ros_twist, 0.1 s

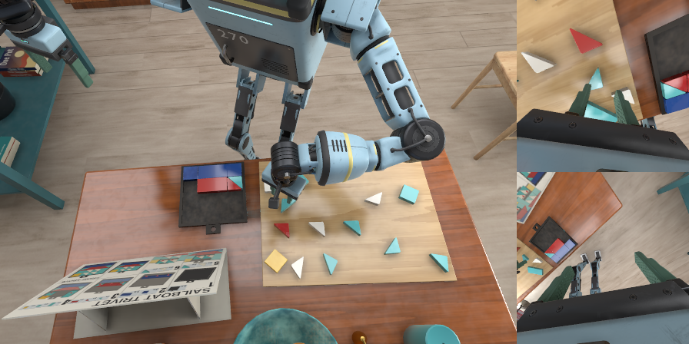R 461 -294 408, 0 0 -100, 0 -100 0, 110. L 407 230 73, 1 1 -100, -15 -99 -1, 42. Camera 748 328 918, -40 -20 -89, -41 91 -2

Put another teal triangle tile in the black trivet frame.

right_twist: {linear: {x: 0.000, y: 0.000, z: 0.000}, angular: {x: 0.00, y: 0.00, z: 0.00}}
right_gripper: {position: 0.110}
left_twist: {linear: {x: -0.015, y: 0.040, z: -0.030}, angular: {x: 0.02, y: 0.00, z: -0.69}}
left_gripper: {position: 0.042}
